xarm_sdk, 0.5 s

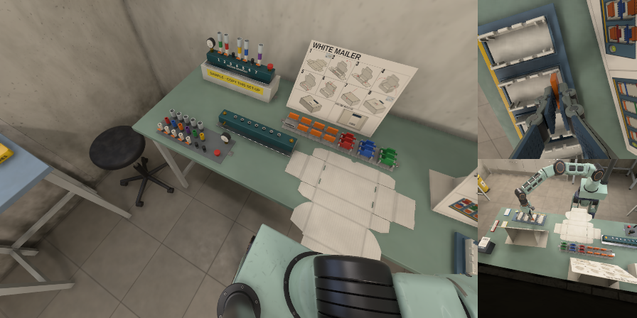R 412 -570 87, -1 0 -100, 100 -4 -1, 7. Base. Camera -21 168 701, 45 25 -86, 48 -88 0
arm.set_servo_cartesian([412.2, -569.8, 87.3, -179.5, 0.0, 87.6])
arm.set_gripper_position(43)
base.move(0.0, 0.0, 0.0)

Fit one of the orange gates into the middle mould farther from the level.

arm.set_servo_cartesian([412.2, -569.9, 74.3, -179.5, -0.1, 87.6])
arm.set_gripper_position(1)
base.move(0.0, -0.1, 0.0)
